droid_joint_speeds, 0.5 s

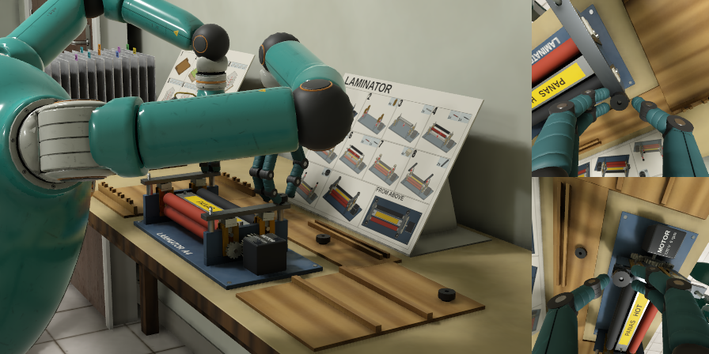R joints 112 60 -63 108 98 -99 -122, 476 -119 917, 0 0 -100, -96 -30 0, 30, tips 0 -24 145, 12 23 147, -12 23 146. L joints 147 66 -113 110 -64 71 120, 478 150 913, 0 0 -100, 54 84 0, 30, tips 0 25 146, 12 -23 147, -12 -23 146. Torso joints 366. Base. Camera -274 -1378 1308, 48 84 -24, 87 -50 0

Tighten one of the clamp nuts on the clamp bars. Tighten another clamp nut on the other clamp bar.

[-0.04, -0.02, 0.05, 0.00, -0.02, -0.03, -1.44, 0.77, 0.000, 0.000, 0.000, 0.000, 0.000, 0.000, 0.000, 0.000, 0.000, 0.14, -0.05, -0.20, 0.00, 0.09, -0.11, 1.36, 0.76, 0.000, 0.000, 0.000, 0.000, 0.000, 0.000, 0.000, 0.000, 0.000, 0.002, 0.000, 0.000, 0.000]
